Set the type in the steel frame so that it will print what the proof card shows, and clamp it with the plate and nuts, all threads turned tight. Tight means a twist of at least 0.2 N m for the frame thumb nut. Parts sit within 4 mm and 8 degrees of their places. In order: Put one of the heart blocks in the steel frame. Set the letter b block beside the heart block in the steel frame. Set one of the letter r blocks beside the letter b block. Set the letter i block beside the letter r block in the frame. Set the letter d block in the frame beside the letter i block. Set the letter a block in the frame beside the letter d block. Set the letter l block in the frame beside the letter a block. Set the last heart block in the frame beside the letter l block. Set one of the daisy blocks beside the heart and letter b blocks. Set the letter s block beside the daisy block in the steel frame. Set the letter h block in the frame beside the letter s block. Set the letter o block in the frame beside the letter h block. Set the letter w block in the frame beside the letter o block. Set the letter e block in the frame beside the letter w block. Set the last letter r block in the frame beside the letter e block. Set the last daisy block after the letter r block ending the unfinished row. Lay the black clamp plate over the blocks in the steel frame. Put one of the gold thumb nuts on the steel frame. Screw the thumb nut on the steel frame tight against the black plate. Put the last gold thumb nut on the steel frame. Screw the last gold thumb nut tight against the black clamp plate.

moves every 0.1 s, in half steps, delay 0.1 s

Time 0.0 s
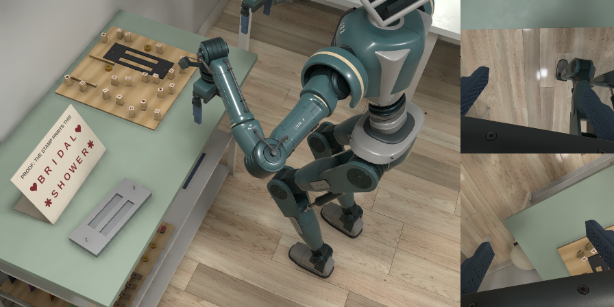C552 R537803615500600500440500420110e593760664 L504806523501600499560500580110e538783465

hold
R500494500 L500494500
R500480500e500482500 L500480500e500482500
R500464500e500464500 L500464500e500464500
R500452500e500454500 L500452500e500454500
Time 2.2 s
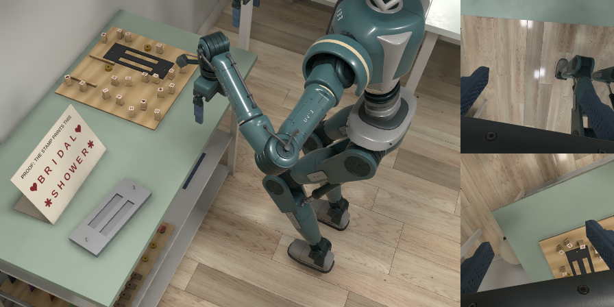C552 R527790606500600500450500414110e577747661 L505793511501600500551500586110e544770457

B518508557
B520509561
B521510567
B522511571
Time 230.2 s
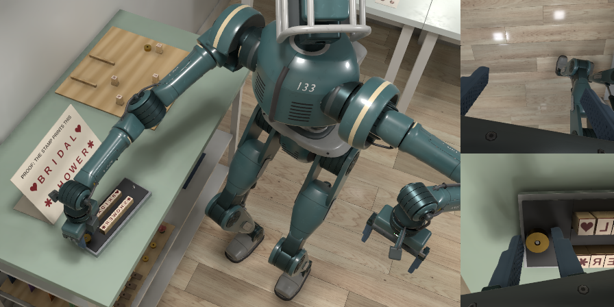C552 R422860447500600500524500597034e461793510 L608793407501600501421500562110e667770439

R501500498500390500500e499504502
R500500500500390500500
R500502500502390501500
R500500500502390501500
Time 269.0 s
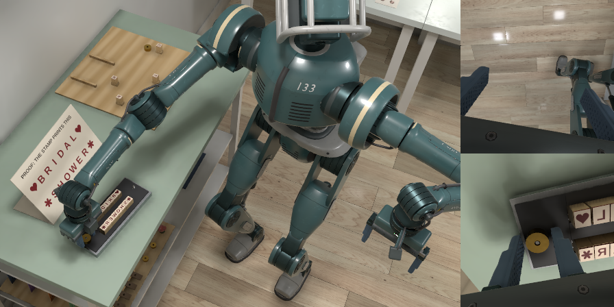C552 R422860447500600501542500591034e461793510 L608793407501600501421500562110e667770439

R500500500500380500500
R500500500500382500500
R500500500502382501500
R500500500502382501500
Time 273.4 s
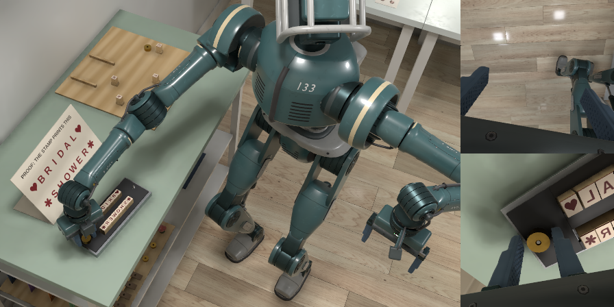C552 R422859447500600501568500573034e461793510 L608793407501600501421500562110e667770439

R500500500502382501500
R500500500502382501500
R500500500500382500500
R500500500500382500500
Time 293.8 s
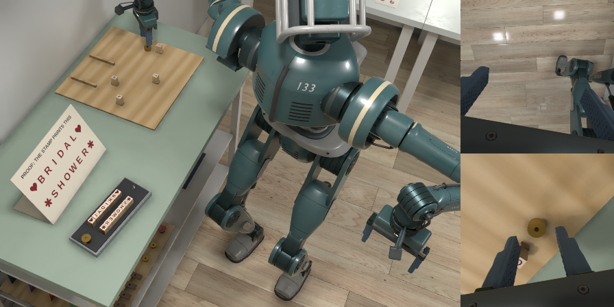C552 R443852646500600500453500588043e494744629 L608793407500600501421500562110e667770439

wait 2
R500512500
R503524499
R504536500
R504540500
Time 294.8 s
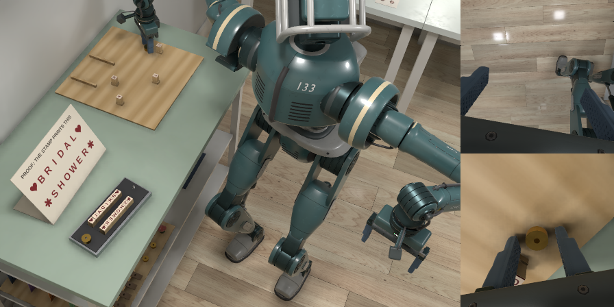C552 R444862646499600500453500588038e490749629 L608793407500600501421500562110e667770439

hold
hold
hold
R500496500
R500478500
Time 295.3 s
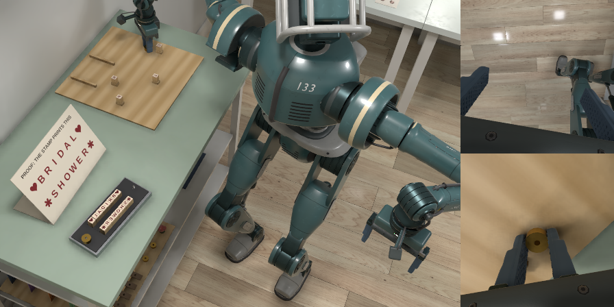C552 R444862646499600500453500588025e490750629 L608793407501600501421500562110e667770439

R501458498
R502442487
R500438469500494500500e522452491
R501452436500480500500e513452487
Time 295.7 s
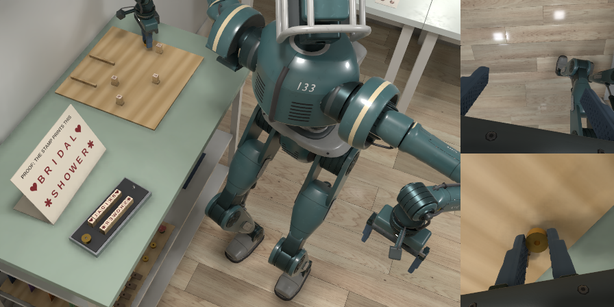C552 R444855645499600500453500588025e493744629 L608793407501600501421500562110e667770439

R502472403500464500500e498456481
R503488383500442500500e486464479
R503496378500424500500e480474481
R505500379500414500500e475484483
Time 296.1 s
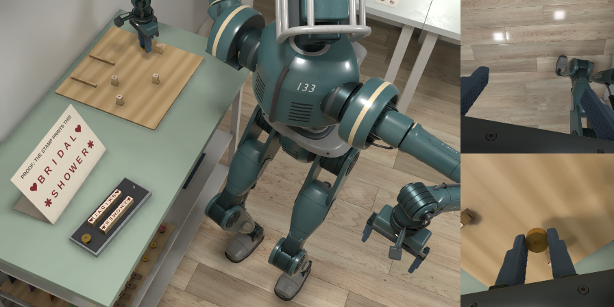C552 R445848627499600501431499572025e493734625 L608793407501600501421500562110e667770439

R506500377498412499500e470494485
R505500375498410499500e464502486
R504500377500410500500e460510486
R505500379500410500500e455520486
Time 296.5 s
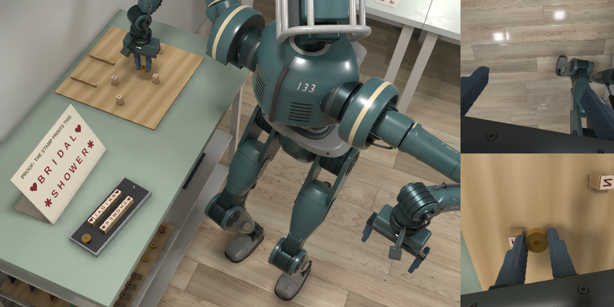C552 R446848600500600500401500516025e486732621 L608793407501600501421500562110e667770439

R505500379500410500500e449530486
R505500379500410500500e445540485
R505500379500410500500
R505500379498410499500
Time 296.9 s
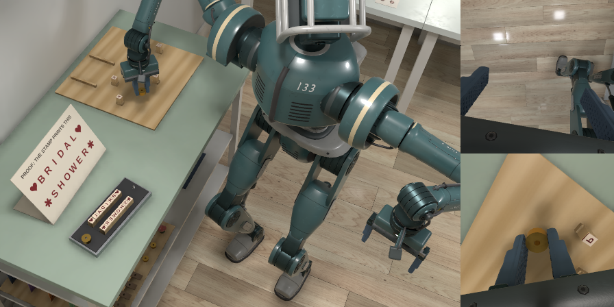C552 R447848574500600500413500450025e475738618 L608793407501600501421500562110e667770439

R505500379498410499500
R504502381500412500500
R503502378500412500500
R503500378500412500500
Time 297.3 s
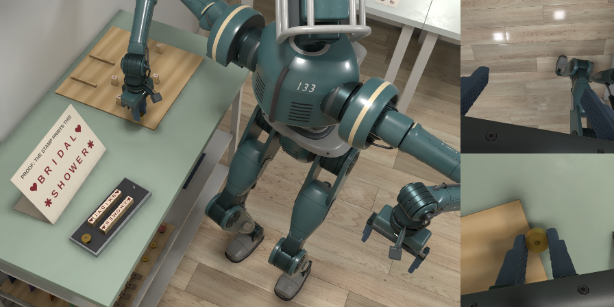C552 R448848548500600500463500407025e461753611 L608793407501600501421500562110e667770439

R504498377500408500500
R503500378499410502500
R503500378499414502500e459590399
R503502378500426500500
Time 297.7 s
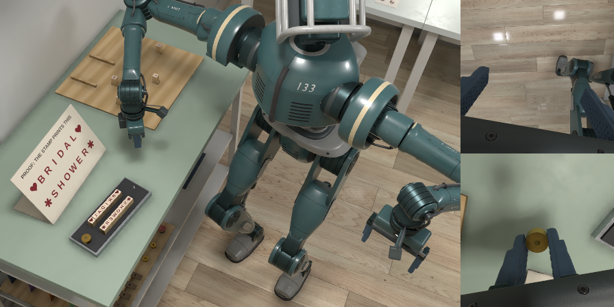C552 R449848521500600500528500404025e449777595 L608793407501600501421500562110e667770439

R503504378500440500500
R504514399500464500500
R503524423499484502500
R502532456497494501500
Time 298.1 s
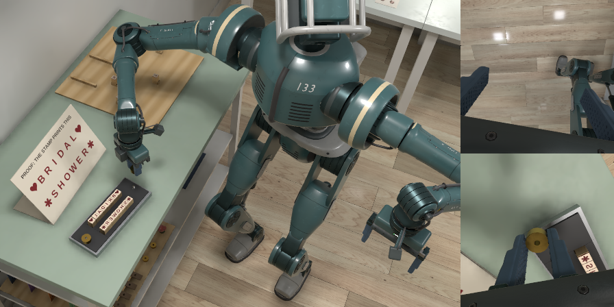C552 R450849497501600501566500425025e444791572 L608793407501600501421500562110e667770439

R501532485
R500520500
hold
hold
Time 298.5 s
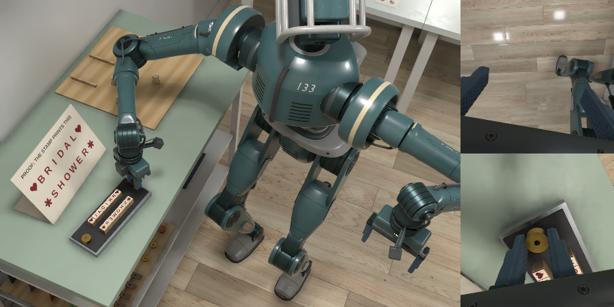C552 R450855491500600500568499427025e444794567 L608793407501600501421500562110e667770439

hold
R498502499
R495504497
R495506497
R496504498
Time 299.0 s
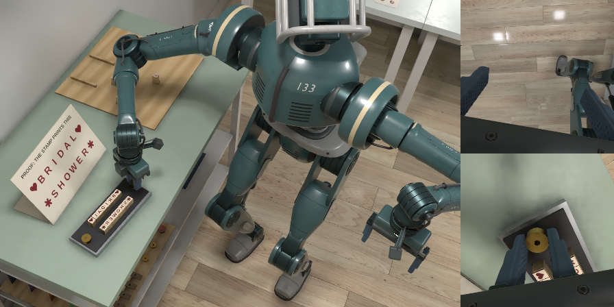C552 R450856491500600500568499427025e444795567 L608793407501600501421500562110e667770439

R498504499
R500506500
R500508500
R500506500
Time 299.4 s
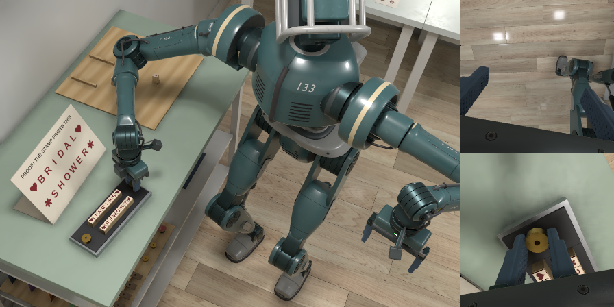C552 R449857491500600500568499427025e444795566 L608793407501600501421500562110e667770439

R500506500
R500506500
R500506500502500501500
hold
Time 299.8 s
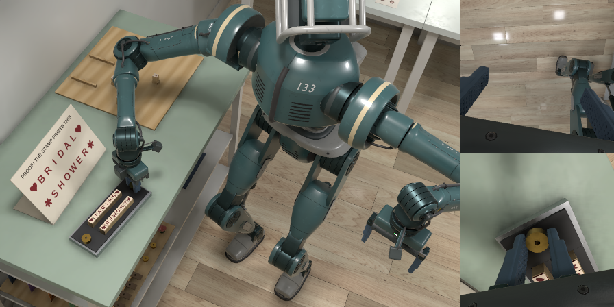C552 R449858491500600499568499427025e444795566 L608793407500600501421500562110e667770439

hold
R500502500500548500500
R498500499500598500500
R498500499500618500500
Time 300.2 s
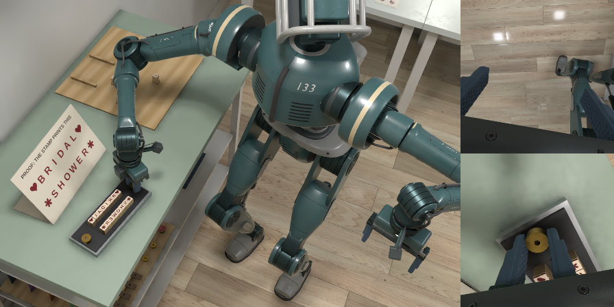C552 R449858491500600500558500419024e445796566 L608793407500600501421500562110e667770439

R498500499500620500500
R498498499499618502500
R498498499499618502500
R498498499497620501500
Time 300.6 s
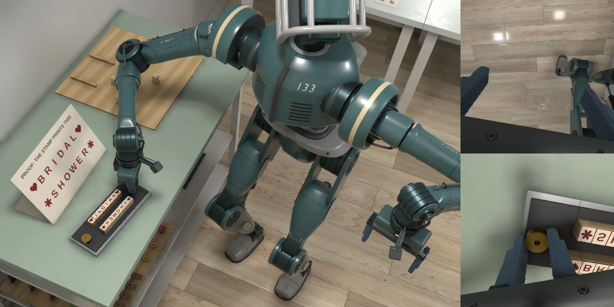C552 R449858491500600500476500403024e446799566 L608793407500600501421500562110e667770439

R498498499497618501500
R498498499499618502500
R499498497499618502500
R499498497499620502500
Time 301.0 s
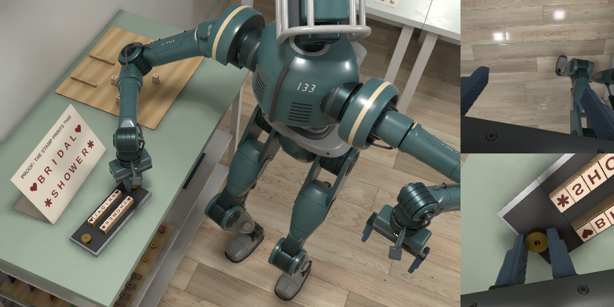C552 R449858491500600500410500457024e448802567 L608793407501600501421500562110e667770439

R497498496499620502500
R497498496497620501500
R496498498497618501500
R498498499499618502500e517528497
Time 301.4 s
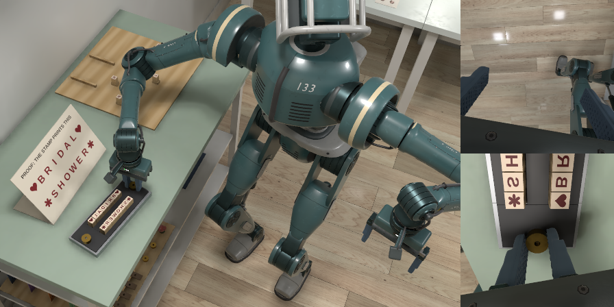C552 R449858491500600500409500542024e450806566 L608793407500600501421500562110e667770439

R498498499499610502510
R498498499499570502500
R500498500500526500500
hold
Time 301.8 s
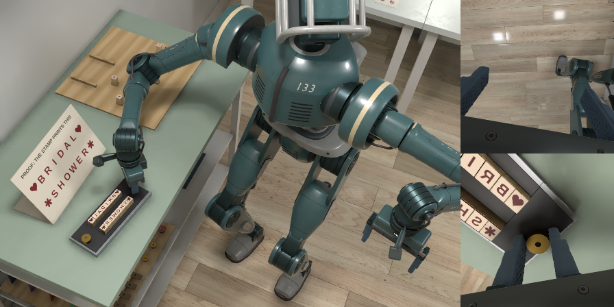C552 R449858491500600500460500592033e453811566 L608793407501600501421500562110e667770439

R500500500500492500500
R500500500500450500500
R500500500500406500500
R500502500500386500500
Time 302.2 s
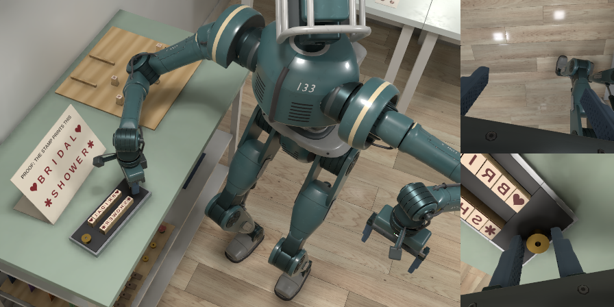C552 R449858491500600500449500586033e452810566 L608793407501600501421500562110e667770439

R500502500500382500500
R502500501500382500500
R500500500500382500500
R500500500502382501500
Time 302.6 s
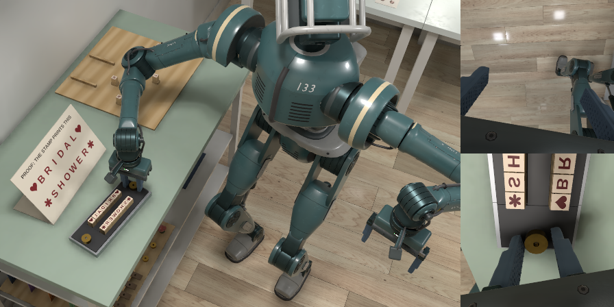C552 R449858491500600499402500518033e449805567 L608793407501600501421500562110e667770439

R500500500502380501500
R502500501501380498500
R500500500501380498500
R499500502500382500500
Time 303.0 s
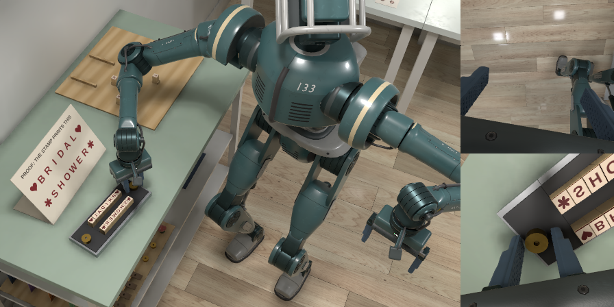C552 R449858491500600500423500436033e447801567 L608793407501600501421500562110e667770439

R500500500500382500500
R500500500500382500500
R500500500500382500500
R500500500500382500500
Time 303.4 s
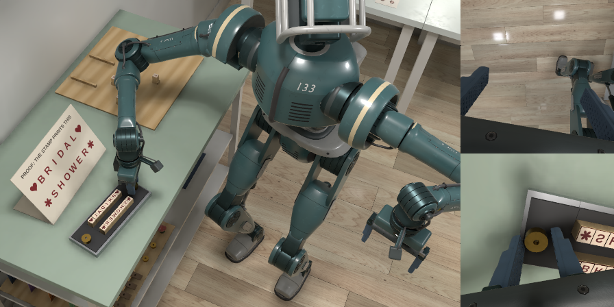C552 R449858491500600500500500400033e445797566 L608793407501600501421500562110e667770439

R500498500502390501478
R500500500502430501500
hold
R501502503501496498500
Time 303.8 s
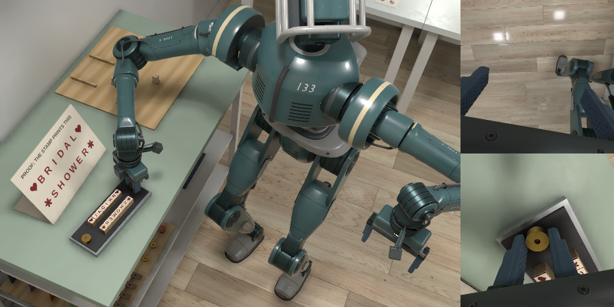C552 R449858491500600500567500426025e444795566 L608793407501600501421500562110e667770439

R501502503501508498500
R499502502500550500500
R500502500500594500500
R500502500500614500500
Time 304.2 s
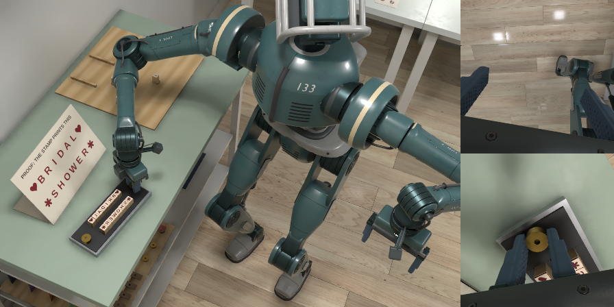C552 R449858491500600500557500418023e444795566 L608793407500600501421500562110e667770439

R500502500500618500500
R500500500500618500500
R498500499500620500500
R498500499500618500500e511522501
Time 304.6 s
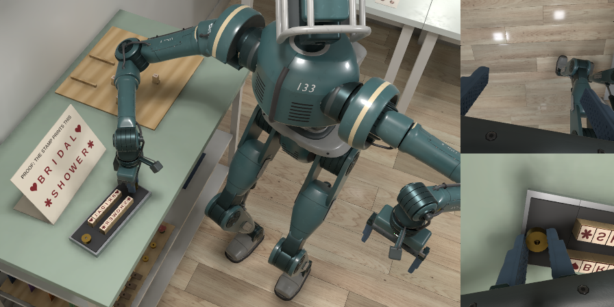C552 R449858491500600500475500403023e445798566 L608793407500600501421500562110e667770439

R499500497499618502500
R499500497499620502500
R499500497499620502500
R499500497499618502500
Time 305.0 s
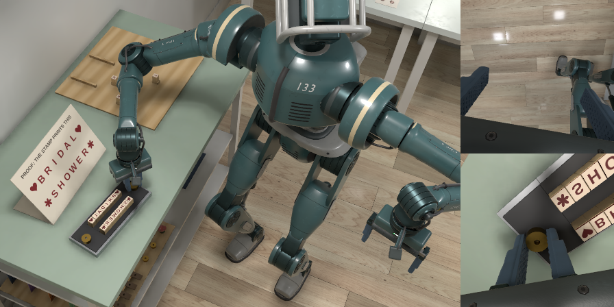C552 R449858491500600500410500457023e447802567 L608793407500600501421500562110e667770439

R497500496497618501500
R497500496497618501500
R497500496499620502500
R497500496499618502500
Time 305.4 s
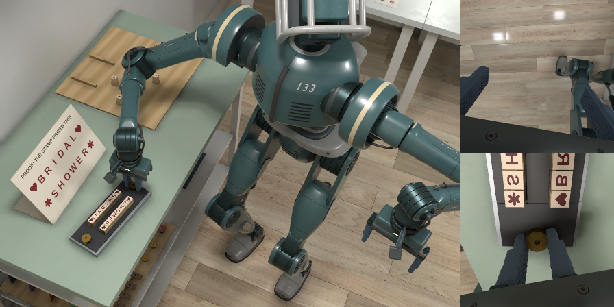C552 R449858491501600500409500542023e450806567 L608793407500600501421500562110e667770439

R497500496499612502500e518528496
R496498496499570502500
R495498497499526502500
hold
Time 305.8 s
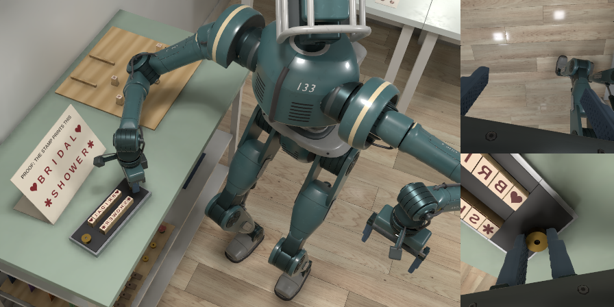C552 R449858491501600501460500592023e453811566 L608793407500600501421500562110e667770439

hold
R500500500500500500500
hold
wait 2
R500500500500500500511
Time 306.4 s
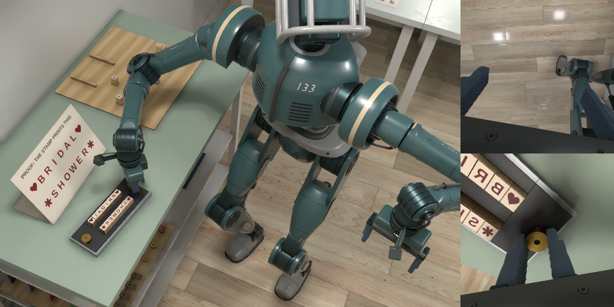C552 R449858491501600500462500593023e453811566 L608793407500600501421500562110e667770439

hold
hold
hold
R500500500500496500500
